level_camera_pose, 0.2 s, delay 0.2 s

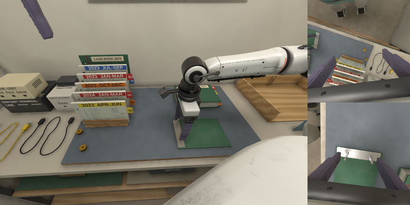R 112 423 301, 1 100 -1, -5 1 100, 98. L -202 36 145, 0 100 0, -87 0 -50, 128. Base. Head -30 43. Camera 493, 0 69 73, 100 0 0
R528606325501600499495501600098 L449509286500600500413500450128 B500500500 E500500

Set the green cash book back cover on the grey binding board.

R528612325500600500495500600098 E501500
